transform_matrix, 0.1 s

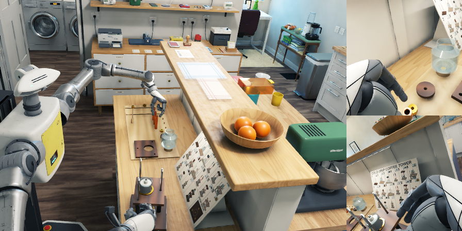R 524 -359 1091, -29 82 -50, 94 33 0, 19, tips 16 33 134, 25 69 135, 6 68 135, -11 69 131. L 545 581 917, -12 -41 -91, -96 28 0, 16, tips 15 -28 134, 17 -74 136, 6 -47 80, -11 -44 71. Base. Camera 591 -1080 1888, 3 86 -50, 100 1 8
right matrix: -0.160 0.945 -0.286 0.524 0.470 0.327 0.820 -0.359 0.868 -0.003 -0.497 1.091; gripper: 0.019; thumb: 0.016 0.033 0.134; index: 0.025 0.069 0.135; middle: 0.006 0.068 0.135; ring: -0.011 0.069 0.131
left matrix: -0.256 -0.960 -0.117 0.545 -0.869 0.281 -0.408 0.581 0.424 -0.003 -0.906 0.917; gripper: 0.016; thumb: 0.015 -0.028 0.134; index: 0.017 -0.074 0.136; middle: 0.006 -0.047 0.080; ring: -0.011 -0.044 0.071
base: 0.000 0.000 0.000

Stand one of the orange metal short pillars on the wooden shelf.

right matrix: -0.161 0.945 -0.285 0.524 0.469 0.327 0.820 -0.359 0.868 -0.002 -0.496 1.091; index: 0.025 0.068 0.136
left matrix: -0.255 -0.960 -0.117 0.545 -0.869 0.281 -0.408 0.582 0.424 -0.002 -0.905 0.901; gripper: 0.012; thumb: 0.015 -0.032 0.133; index: 0.017 -0.071 0.135; ring: -0.011 -0.044 0.070
